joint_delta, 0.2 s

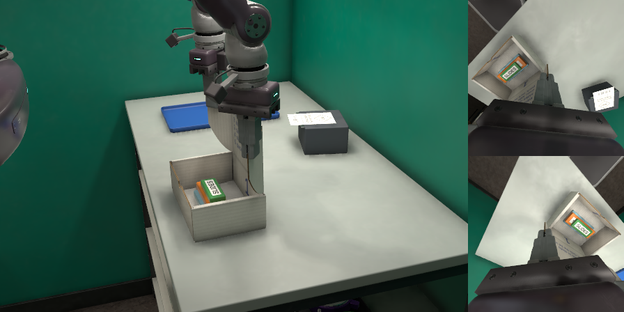R joints -7 35 32 71 0 42 -41, 521 -130 190, 1 0 -100, -74 67 -1, 2. L joints -7 38 25 76 -1 41 -41, 522 137 191, 1 1 -100, 75 67 1, 2. Torso joints 827. Base. Camera 267 -948 585, 24 87 -43, 96 -28 -4

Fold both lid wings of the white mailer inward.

R492488508514506489598498 L492486510517505482600498 B500500500
